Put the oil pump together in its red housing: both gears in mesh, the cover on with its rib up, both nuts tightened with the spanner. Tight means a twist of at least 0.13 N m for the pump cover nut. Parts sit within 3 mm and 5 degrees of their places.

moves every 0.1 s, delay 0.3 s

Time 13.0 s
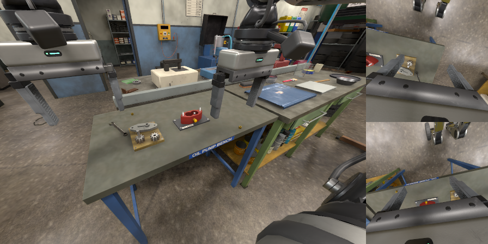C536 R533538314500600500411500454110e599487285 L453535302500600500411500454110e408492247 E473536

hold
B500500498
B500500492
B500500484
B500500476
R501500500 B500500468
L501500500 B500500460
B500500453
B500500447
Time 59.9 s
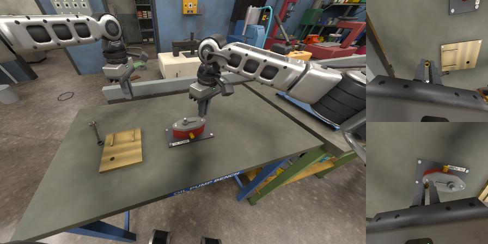C543 R520575337500600500425500434011e578530295 L449564352500600500492500400011e406510295 E507543

R500505500
R500505500
R501503500
hold
hold
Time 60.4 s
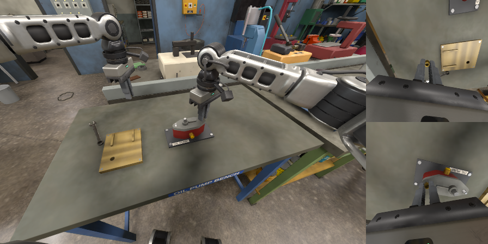C543 R520579337500600500427500432011e578532295 L449564352500600500492500400011e406510295 E507543

R501502500500521500500
R501502500500543500500
R501502500500553500500
R501502500500554500500
R501502499500554500500
R501502499500554500500
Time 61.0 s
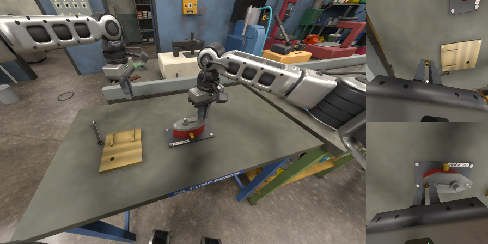C543 R520579337500600500410500456011e579532295 L449564352500600500492500400011e406510295 E507543

R501502499500554500500
R501502499500554500500
R501502499500554500500
R500502499500554500500
R500502499500554500500
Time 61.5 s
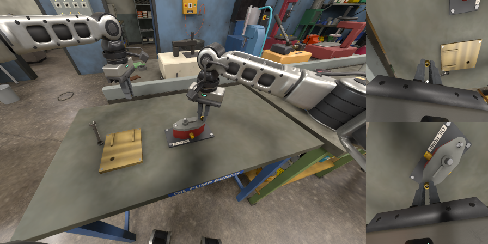C543 R520579337500600500413500549011e578533295 L449564352500600500492500400011e406510295 E507543

R500502499500554500500
R500502499500554500500
R500502499500554500500
R500502499500554500500
R500502499500554500500
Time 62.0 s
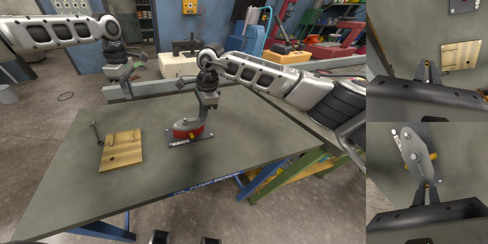C543 R520579337500600500492500600011e578534295 L449564352500600500492500400011e406510295 E507543

R499501499500554500500
R499501499500554500500
R499501499500554500500
R499501500500554500500
R499501500500554500500
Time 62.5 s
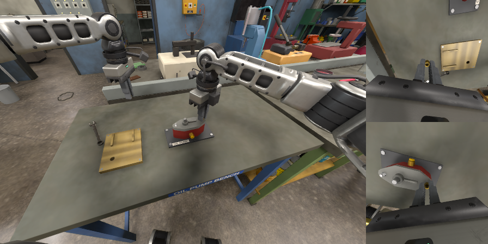C543 R520579337500600500584500554011e577535295 L449564352500600500492500400011e406510295 E507543

R499501500500554500500
R499501500500553500500
R500501500500553500500
R500501500500553500500e498508500
R500501500500553500500
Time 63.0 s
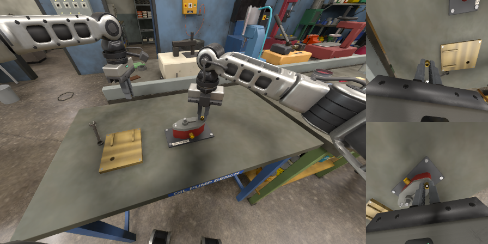C543 R520579337500600500595500469011e577536295 L449564352500600500492500400011e406510295 E507543

R500501500500553500500
R500501500500553500500
R500501500500553500500
R500501500500550500500
R500501500500532500500
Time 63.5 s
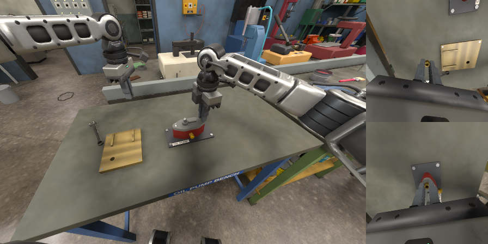C543 R520579337500600500529500404011e577539295 L449564352500600500492500400011e406510295 E507543

hold
hold
hold
R500501501500500500510
R500501501500500500507
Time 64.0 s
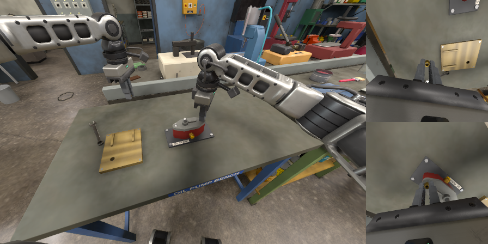C543 R520579337500600500463500407011e577540295 L449564352500600500492500400011e406510295 E507543

hold
hold
R500500499500488500500
R500500499500467500500
R501499500500451500500
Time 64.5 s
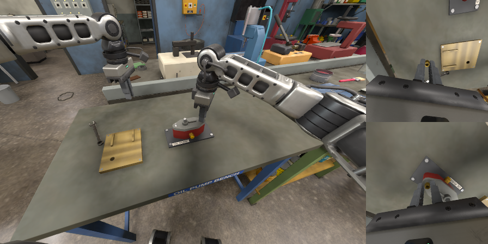C543 R520580337500600500463500407018e577540295 L449564352500600500492500400011e406510295 E507543

R500499500500446500500
R500500500500445500500
R500500500500445500500
R500500500500445500500
R500500500500445500500
